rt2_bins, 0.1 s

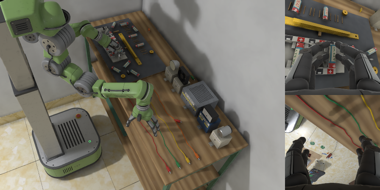R 331 -540 93, 1 -11 -99, 63 -77 9, 126, tips 18 -74 147, 18 74 147, -18 74 147, -18 -74 147. L 465 52 67, 69 -20 -69, 0 -96 27, 11, tips 18 13 147, 18 -14 146, -18 -15 147, -18 15 147. Base. Camera -49 -1109 1206, 33 52 -78, 88 -47 6

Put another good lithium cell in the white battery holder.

0 128 128 128 128 128 128 0 128 128 128 128 128 128 128 128 128 128 128 128 128 128 126 128 128 130 233 128 128 128 128 128 128 128 128 127 128 128 128 128 128 128
